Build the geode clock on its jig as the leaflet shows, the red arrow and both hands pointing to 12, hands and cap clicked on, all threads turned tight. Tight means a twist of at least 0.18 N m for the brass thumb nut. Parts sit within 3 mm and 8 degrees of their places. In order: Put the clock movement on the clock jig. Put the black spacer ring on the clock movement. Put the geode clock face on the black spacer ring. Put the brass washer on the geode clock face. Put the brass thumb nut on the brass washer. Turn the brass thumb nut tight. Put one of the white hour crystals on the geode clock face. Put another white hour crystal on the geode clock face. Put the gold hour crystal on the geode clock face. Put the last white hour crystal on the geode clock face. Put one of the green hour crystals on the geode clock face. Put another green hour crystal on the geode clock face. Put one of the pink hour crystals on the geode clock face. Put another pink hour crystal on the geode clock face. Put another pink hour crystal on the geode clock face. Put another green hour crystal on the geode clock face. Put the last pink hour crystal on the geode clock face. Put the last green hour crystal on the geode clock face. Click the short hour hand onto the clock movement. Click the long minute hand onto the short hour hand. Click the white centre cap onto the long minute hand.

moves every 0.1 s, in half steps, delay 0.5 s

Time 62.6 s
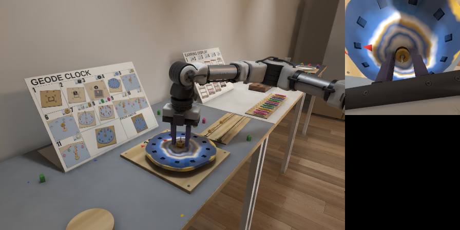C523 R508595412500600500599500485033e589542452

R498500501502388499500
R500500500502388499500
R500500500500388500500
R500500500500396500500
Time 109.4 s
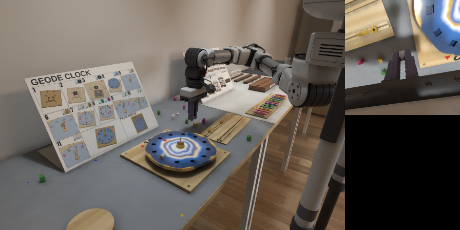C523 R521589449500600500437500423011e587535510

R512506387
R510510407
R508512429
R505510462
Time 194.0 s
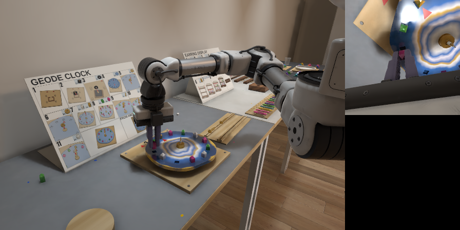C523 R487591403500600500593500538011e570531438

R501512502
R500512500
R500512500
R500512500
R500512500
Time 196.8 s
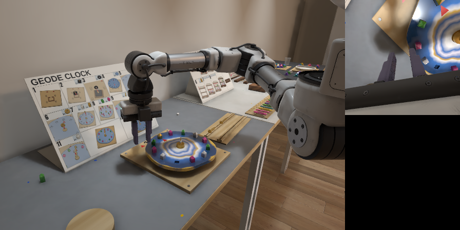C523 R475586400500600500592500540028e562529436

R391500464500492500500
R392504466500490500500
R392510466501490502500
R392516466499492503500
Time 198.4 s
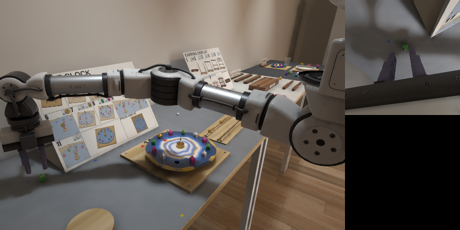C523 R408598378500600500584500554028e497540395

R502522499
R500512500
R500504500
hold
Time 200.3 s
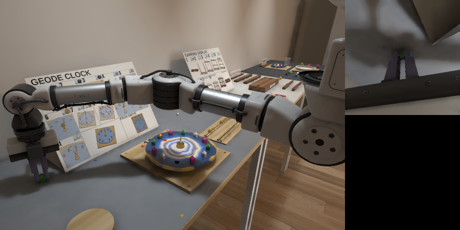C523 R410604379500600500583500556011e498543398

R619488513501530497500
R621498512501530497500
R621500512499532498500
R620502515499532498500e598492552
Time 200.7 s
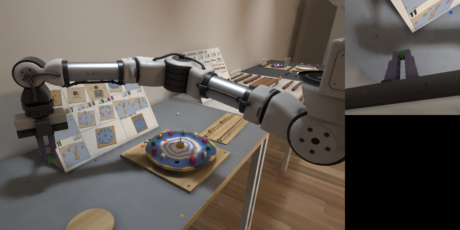C523 R420588380499600500585501553011e507533408

R620502515499532498500e601492546
R620502515499532498500e602496540
R621500512499532498500e608490534
R621504512499530498500
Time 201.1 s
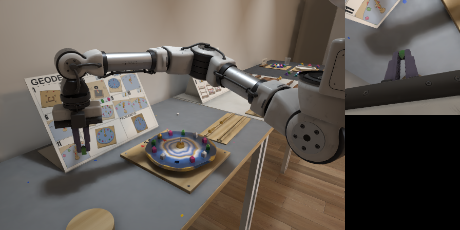C523 R444584383499600501594500535011e526528422

R621508512499530498500
R619514513499528498500
R612520513499524498500
R586530510499514498500
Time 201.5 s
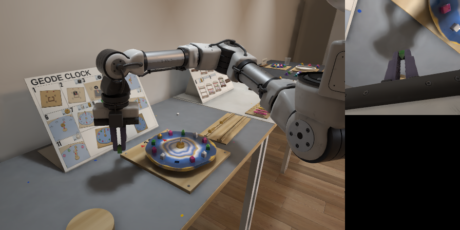C523 R468584386499600501599501513011e546526432

R555536506
R527528502
hold
hold
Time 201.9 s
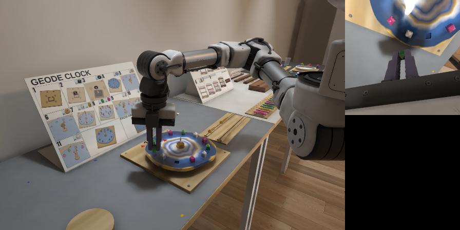C523 R492585388499600500600501493011e569525436

hold
R500502500
R501506502
R501510502
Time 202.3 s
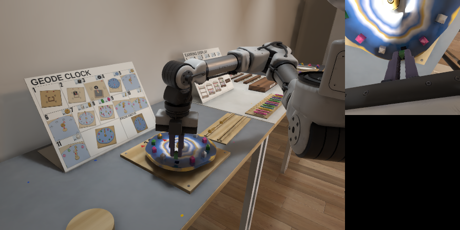C523 R504591389500600500599500487011e582527437

R501510502
R500512500
R500512500
R499514498
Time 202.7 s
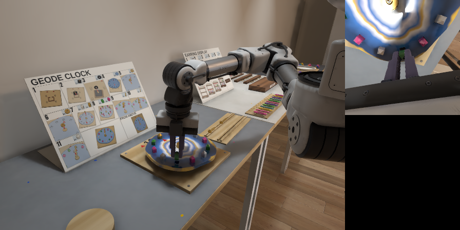C523 R505592389500600500599500487011e582527437

R500512500
R500512500
R500508500
hold
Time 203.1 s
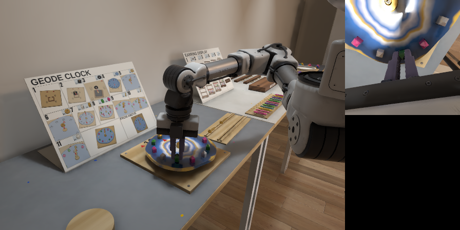C523 R505594390500600500599500487011e582528437

hold
hold
R500500500
hold
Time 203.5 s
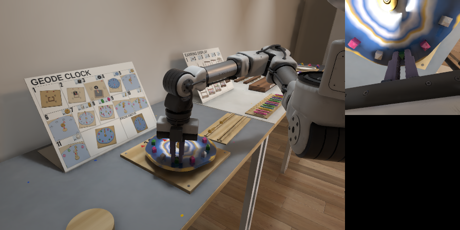C523 R505596390500600500599500487011e582529437

hold
hold
R500500500
hold
hold
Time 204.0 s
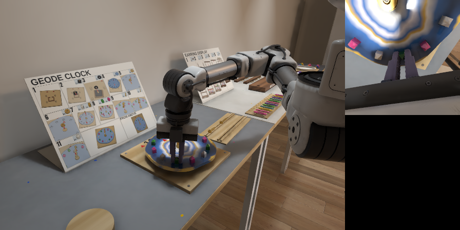C523 R505596389500600500599500487011e582529437

hold
hold
R500500500500500500511
hold
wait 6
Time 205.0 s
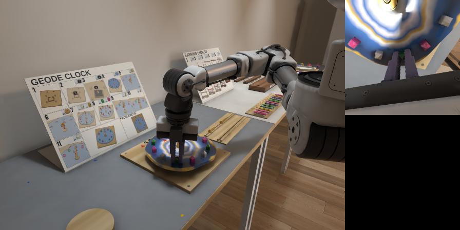C523 R505596389500600500599500487016e582529437

R503472505
R509446518500502500510
R525442548500508500500
R542458580500514500500
R552478599500522500500
R555490605500528500500
R555498607500530500500
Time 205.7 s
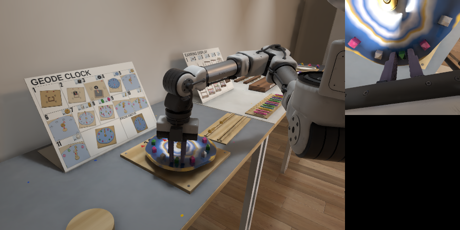C523 R505594390500600500599500487022e582529437

R555500607502530499500
R554502606502530499500
R554502606500530500500
R555508605500530500500
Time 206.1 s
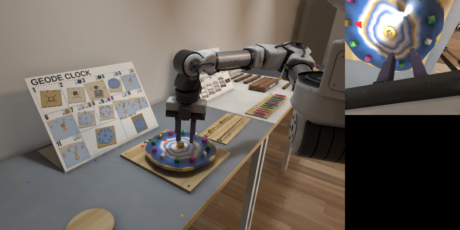C523 R512585404500600500598500478032e598527434

R555516605502528499500
R552530599502522499500
R547544591500514500500
R532552563
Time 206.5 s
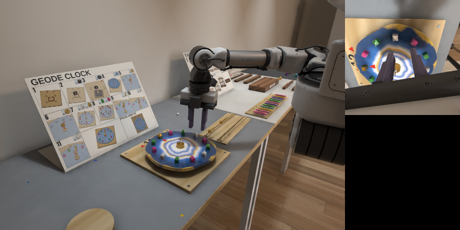C523 R523585425500600500591500458032e613529428

R517552534502502499500
R505534511
hold
hold
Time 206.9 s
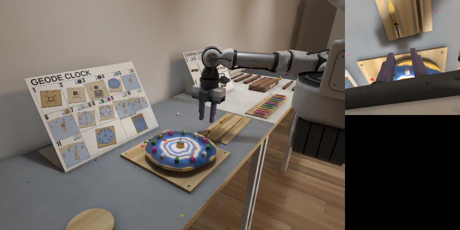C523 R534588446500600500581500442032e622533424

hold
R500522500500492500500
R500542500500488500500
R500538500500490500500
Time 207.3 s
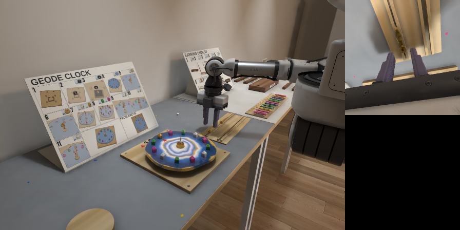C523 R538598455500600500579500439032e624538424

R500518500
hold
hold
hold
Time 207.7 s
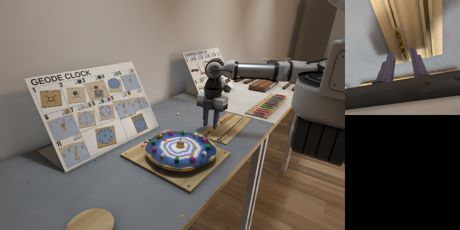C523 R538602455500600500582500443032e624540424

R500500500500500500468
hold
hold
hold
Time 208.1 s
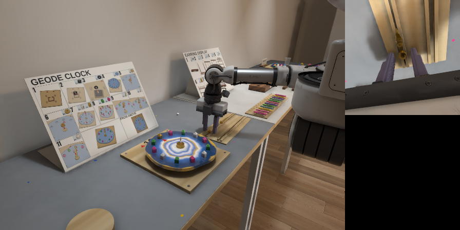C523 R538604455500600500583500444032e624541425

hold
hold
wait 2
R499474498
R496444493
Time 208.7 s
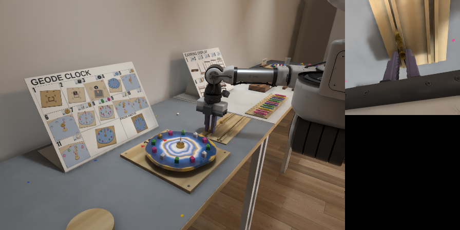C523 R538604455500600500583500444014e624541425

R487420480
R475416464500494500500
R464432449499466498500
R457452442497436499500
R454472437497418499500
R452482433500412500500
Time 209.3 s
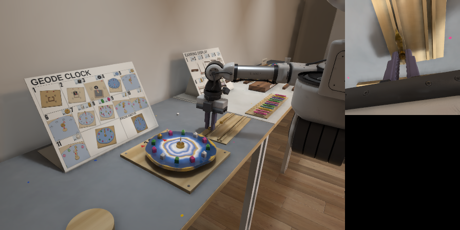C523 R538599454500600500583500444014e624538424

R451492432500410500500
R451498432499410498500
R452500433499410498500
R452502431500410500500
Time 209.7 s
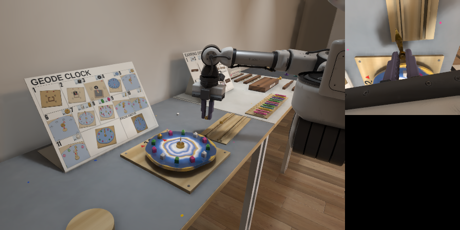C523 R531585445500600500593500464014e620532425

R451504432500416500500
R452506433500426500500
R458510444499454498500
R467514454
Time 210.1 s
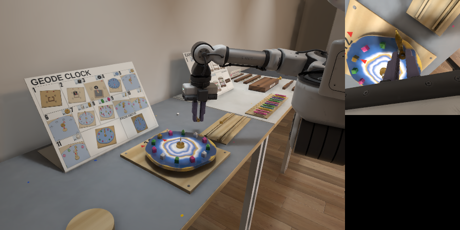C523 R522583432500600500597500525014e612533430

R481510474498498501500
hold
hold
hold
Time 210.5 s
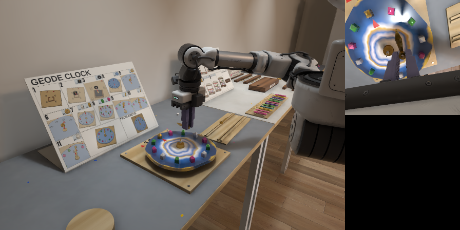C523 R511584416500600501563499578014e598535435

hold
R500502500
R500506500500502500500
R497510499
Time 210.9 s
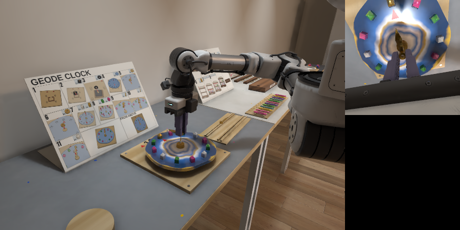C523 R508585412500600500560500580014e595536436

R497512499
R500512500
R500512500
R500512500
R500512500
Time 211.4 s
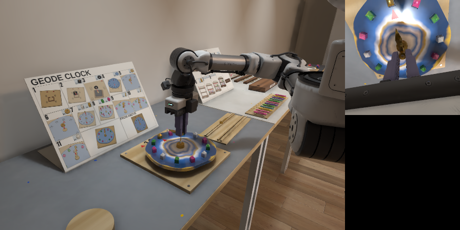C523 R508586412500600500561500579014e595536436

R500512500
R500512500
R500512500
R500510500
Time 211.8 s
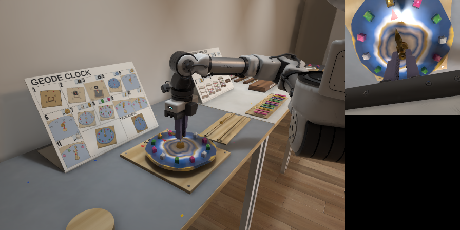C523 R508588412500600500561500579014e595537436

R500506500
hold
hold
R501506502
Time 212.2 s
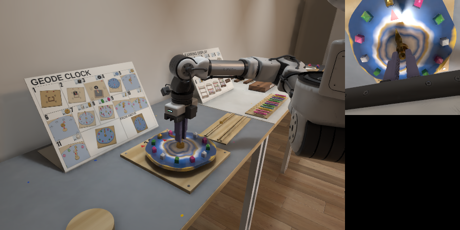C523 R508591412500600500561500579014e595538437

R501510502
R500512500
R500516500
hold
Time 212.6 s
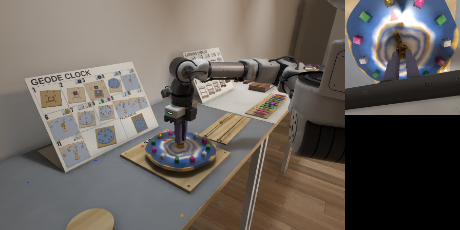C523 R508592412500600500561500579014e595539437

hold
R500506500
R500498500
hold
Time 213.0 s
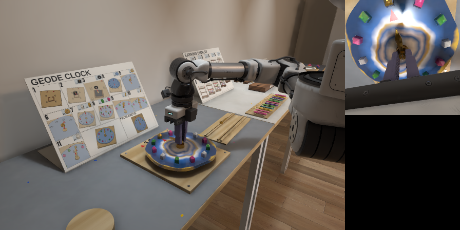C523 R508592412500600500561500579014e595539437

hold
hold
R500496500500500500512
hold
hold
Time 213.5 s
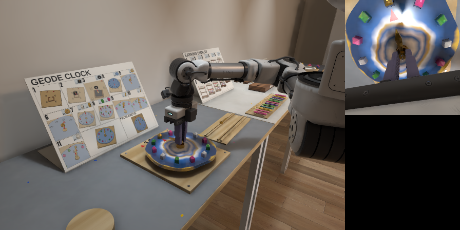C523 R507593412500600500561500579014e595539437

hold
hold
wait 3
R504472502
R510446513500504500506
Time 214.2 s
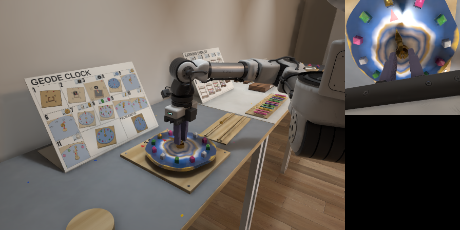C523 R507592412500600500561500579026e595539437

R530442540500520500500
R550460570500540500500
R565480589500558500500
R568490594500568500500
R568498594500574500500
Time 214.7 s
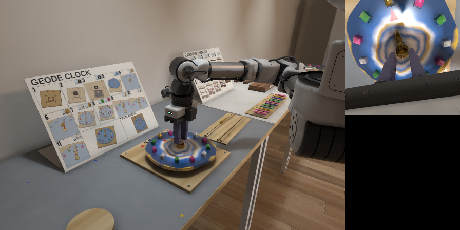C523 R508591412500600500561500579026e595538436

R568500594500576500500
R567500593502576499500
R567500593502574499500
R567502593500574500500
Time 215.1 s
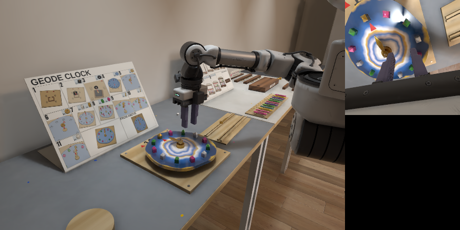C523 R516582424500600500578500562032e606534433

R568508594500574500500
R567516593500574500500
R565526589502570499500
R558544582502548499500
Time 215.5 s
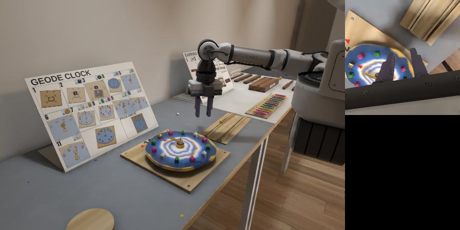C523 R530581443500600500599500514032e618533427

R550560570502524499500
R533564546
R516556523
R504534507
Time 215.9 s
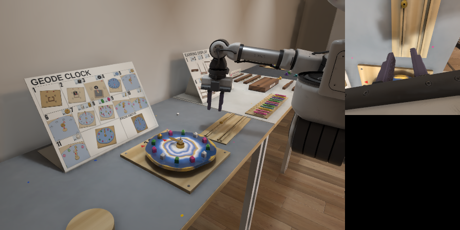C523 R543583462500600499593500463032e625533423

hold
hold
hold
R498522501
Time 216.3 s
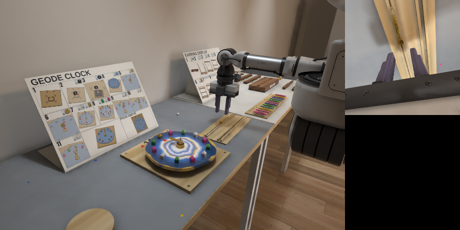C523 R554593476500600499582499442032e626538422

R498542504
R498540504
R499518503
R501506502
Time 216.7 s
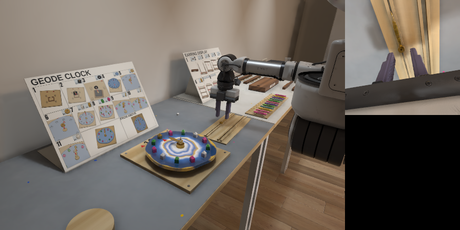C523 R554598477501600500582500443032e627540422

R500502500
hold
R500500500500500500468
hold
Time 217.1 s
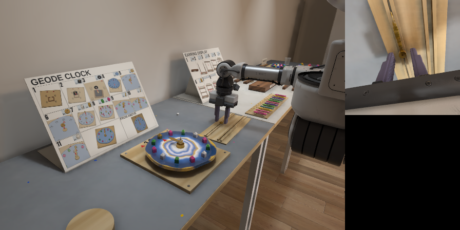C523 R554604478501600500582499443032e626543423

hold
R500500500
hold
hold
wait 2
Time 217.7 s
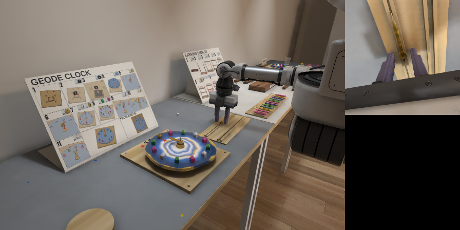C523 R554604478501600500582500443032e626543423

hold
hold
R498470497
R495442491
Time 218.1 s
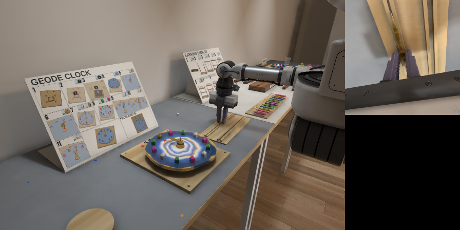C523 R554604478501600500582500443014e626543423

R481420474
R467418454500494500500e496466498
R452432433500472500500
R443452420498446501500
R439472413498428501500
R437482410497424499500
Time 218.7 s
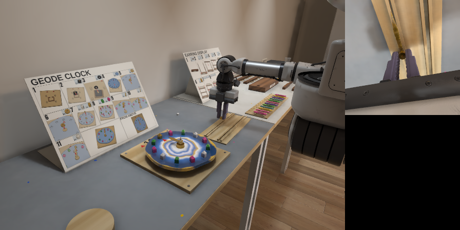C523 R553597477501600500582500443014e626541423

R434494409499422498500
R433498407499424498500
R433502407500424500500
R434500409498424501500
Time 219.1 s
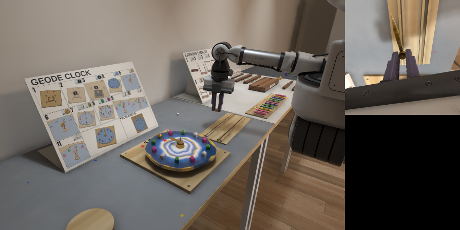C523 R542584461500600500596500471014e624534423

R434502409498424501500
R434502409499424498500
R434504409499432498500
R436506412500446500500
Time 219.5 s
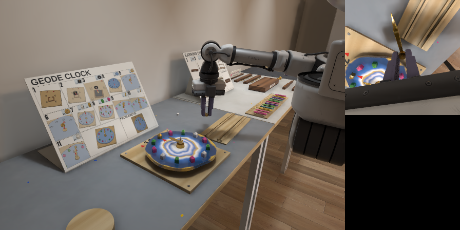C523 R529583442501600501597499525014e617535427

R449512428498468501500
R463514448
R480510472
hold
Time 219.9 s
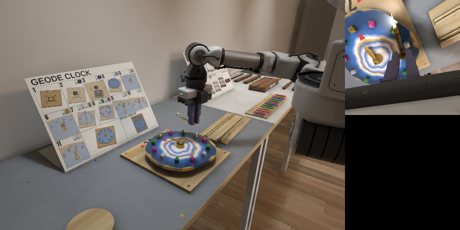C523 R517583426501600500575499566014e609535432

hold
hold
R500502500
R500506500500502500500
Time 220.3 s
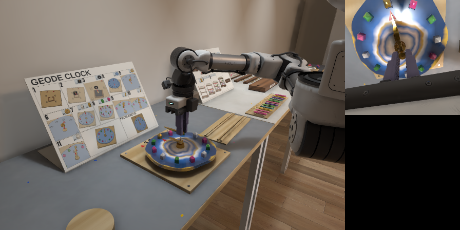C523 R508585412500600500561500579014e595536436

R500508500
R500510500
R500512500
R500514500
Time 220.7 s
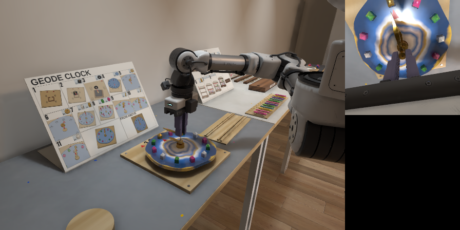C523 R507586412500600500561500579014e594536436

R500512500
R500512500
R500510500
hold
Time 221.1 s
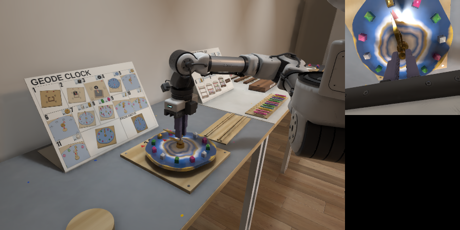C523 R507587412500600500562500579014e594536436

hold
hold
R500504500
R500508500
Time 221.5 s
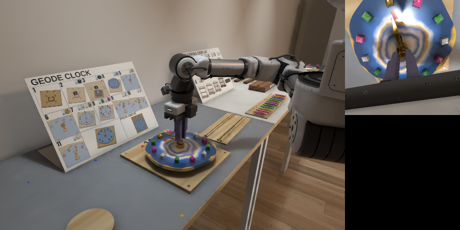C523 R508590412500600500562500579014e594538437

R500512500
R500514500
R500516500
R500512500500500500500
R500506500
R500500500
R500498500
